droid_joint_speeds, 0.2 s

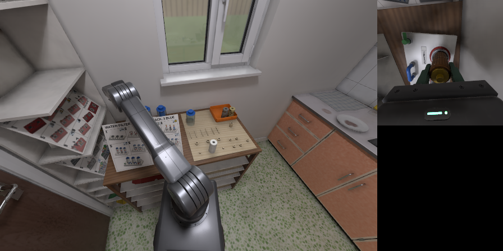R joints -43 75 27 0 78 -62, 654 458 126, 0 0 -100, 97 26 0, 45. Torso joints 535. Base. Camera -86 5 777, 69 1 -72, 2 -100 0

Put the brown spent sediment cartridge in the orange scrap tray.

[0.00, -0.12, -0.07, -0.01, 0.19, 0.00, 0.68, 0.000, 0.000, 0.000, 0.00]
